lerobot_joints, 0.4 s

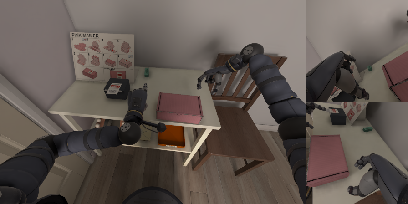R joints 67 34 -42 64 85 -91 -19, 619 -219 870, -33 13 -94, 65 75 -13, 60, tips 15 10 125, 24 84 126, 6 84 125, -10 40 66, -22 39 60. L joints 40 35 -70 131 -33 -85 74, 525 87 878, 77 1 -64, -64 0 -77, 69, tips 15 10 123, 15 -105 124, 6 -43 74, -10 -40 66, -21 -39 60. Torso joints 561. Base. Head 6 47. Camera 130 6 1272, 68 7 -73, 10 -99 0
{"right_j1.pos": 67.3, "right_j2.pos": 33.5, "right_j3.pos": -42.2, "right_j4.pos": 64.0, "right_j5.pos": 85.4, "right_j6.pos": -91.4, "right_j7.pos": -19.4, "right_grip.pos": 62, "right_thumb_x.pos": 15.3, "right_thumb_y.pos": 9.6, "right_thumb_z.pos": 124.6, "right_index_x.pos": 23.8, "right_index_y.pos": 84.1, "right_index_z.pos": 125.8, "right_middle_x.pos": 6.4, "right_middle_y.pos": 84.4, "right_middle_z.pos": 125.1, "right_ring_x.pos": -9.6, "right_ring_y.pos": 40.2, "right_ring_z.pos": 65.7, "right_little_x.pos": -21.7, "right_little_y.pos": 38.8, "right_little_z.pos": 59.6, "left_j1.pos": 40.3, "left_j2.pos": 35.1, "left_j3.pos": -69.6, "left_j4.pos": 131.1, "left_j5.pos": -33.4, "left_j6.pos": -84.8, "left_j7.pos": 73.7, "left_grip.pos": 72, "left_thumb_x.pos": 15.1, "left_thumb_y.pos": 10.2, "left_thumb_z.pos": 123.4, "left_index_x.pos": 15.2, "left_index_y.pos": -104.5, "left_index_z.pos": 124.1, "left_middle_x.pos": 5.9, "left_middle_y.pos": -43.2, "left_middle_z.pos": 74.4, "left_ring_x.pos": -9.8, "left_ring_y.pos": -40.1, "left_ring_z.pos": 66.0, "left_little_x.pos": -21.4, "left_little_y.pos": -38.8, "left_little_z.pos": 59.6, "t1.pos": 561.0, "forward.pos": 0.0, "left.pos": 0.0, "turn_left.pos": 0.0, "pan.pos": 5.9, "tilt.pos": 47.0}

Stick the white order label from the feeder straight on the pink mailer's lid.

{"right_j1.pos": 67.3, "right_j2.pos": 33.6, "right_j3.pos": -41.5, "right_j4.pos": 65.9, "right_j5.pos": 87.1, "right_j6.pos": -92.3, "right_j7.pos": -32.2, "right_grip.pos": 27, "right_thumb_x.pos": 15.3, "right_thumb_y.pos": 28.0, "right_thumb_z.pos": 124.7, "right_index_x.pos": 23.8, "right_index_y.pos": 68.4, "right_index_z.pos": 125.9, "right_middle_x.pos": 6.4, "right_middle_y.pos": 67.3, "right_middle_z.pos": 125.8, "right_ring_x.pos": -9.7, "right_ring_y.pos": 40.4, "right_ring_z.pos": 65.1, "right_little_x.pos": -21.5, "right_little_y.pos": 38.7, "right_little_z.pos": 59.6, "left_j1.pos": 31.3, "left_j2.pos": 56.6, "left_j3.pos": -68.6, "left_j4.pos": 127.8, "left_j5.pos": -53.2, "left_j6.pos": -68.1, "left_j7.pos": 99.0, "left_grip.pos": 38, "left_thumb_x.pos": 15.1, "left_thumb_y.pos": -14.0, "left_thumb_z.pos": 124.6, "left_index_x.pos": 15.2, "left_index_y.pos": -82.6, "left_index_z.pos": 125.5, "left_middle_x.pos": 5.9, "left_middle_y.pos": -43.2, "left_middle_z.pos": 74.3, "left_ring_x.pos": -9.8, "left_ring_y.pos": -40.1, "left_ring_z.pos": 66.1, "left_little_x.pos": -21.2, "left_little_y.pos": -38.8, "left_little_z.pos": 59.7, "t1.pos": 559.9, "forward.pos": 0.0, "left.pos": 0.0, "turn_left.pos": 0.0, "pan.pos": 5.8, "tilt.pos": 47.0}
